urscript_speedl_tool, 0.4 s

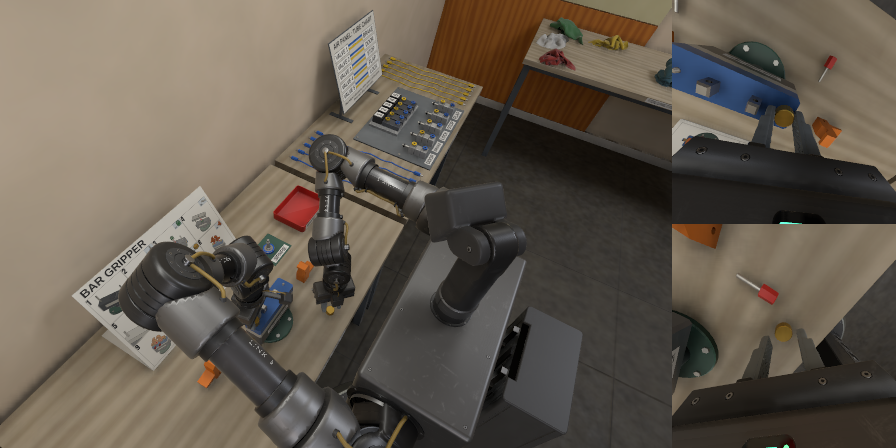R 80 1046 558, 0 100 0, 96 0 29, 36. L -128 952 457, 0 100 0, -29 0 -96, 25. Base. Camera 1886, 7 76 64, 100 -9 0

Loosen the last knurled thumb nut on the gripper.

speedl(in_tool([0.000, 0.000, 0.000, 0.00, 0.00, 0.00]), a=5) # right
rq_move(173) # right
speedl(in_tool([-0.001, 0.000, 0.002, 0.00, 0.00, -2.11]), a=5) # left
rq_move(220) # left
set_base([0.000, 0.000, 0.000])
